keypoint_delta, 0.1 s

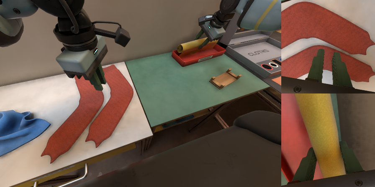R 329 302 578, -13 94 33, -37 -35 86, 42. L -120 230 207, -1 100 0, -17 -1 -99, 16. Base. Head -18 54. Camera 1186, 0 80 59, 100 0 0

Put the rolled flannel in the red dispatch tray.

R501510498506500484509514476 L500500500 B500500500 E500499
